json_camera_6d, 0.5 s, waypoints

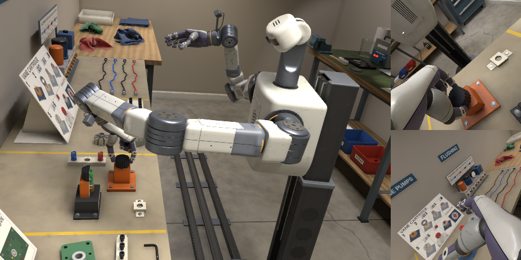R -83 -352 1519, -84 44 -32, -52 -47 71, 96, tips 15 -12 123, 21 106 124, 4 106 125, -13 107 122, -28 104 102. L -233 92 1205, -11 89 45, -99 -8 -9, 24, tips 16 -20 125, 16 -74 126, 6 -45 62, -10 -43 56, -22 -41 51. Base. Camera 724, 11 -89 -44
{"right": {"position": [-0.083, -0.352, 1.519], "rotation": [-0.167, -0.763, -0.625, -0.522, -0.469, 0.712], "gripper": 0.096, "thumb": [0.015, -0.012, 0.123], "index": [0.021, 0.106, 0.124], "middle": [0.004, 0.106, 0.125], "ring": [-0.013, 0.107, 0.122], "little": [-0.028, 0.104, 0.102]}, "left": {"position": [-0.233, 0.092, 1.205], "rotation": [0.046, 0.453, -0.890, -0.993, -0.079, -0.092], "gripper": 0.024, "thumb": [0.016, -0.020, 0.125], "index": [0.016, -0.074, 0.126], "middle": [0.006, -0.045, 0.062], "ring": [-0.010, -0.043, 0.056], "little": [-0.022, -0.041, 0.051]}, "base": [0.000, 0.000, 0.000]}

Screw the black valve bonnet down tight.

{"right": {"position": [-0.083, -0.352, 1.519], "rotation": [-0.166, -0.763, -0.625, -0.522, -0.469, 0.712], "gripper": 0.096, "thumb": [0.015, -0.012, 0.123], "index": [0.021, 0.106, 0.124], "middle": [0.004, 0.106, 0.125], "ring": [-0.013, 0.107, 0.122], "little": [-0.028, 0.104, 0.102]}, "left": {"position": [-0.233, 0.091, 1.204], "rotation": [-0.013, 0.440, -0.898, -0.993, -0.108, -0.039], "gripper": 0.033, "thumb": [0.015, -0.014, 0.125], "index": [0.016, -0.080, 0.126], "middle": [0.006, -0.043, 0.071], "ring": [-0.010, -0.041, 0.062], "little": [-0.022, -0.040, 0.056]}, "base": [0.000, 0.000, 0.000]}
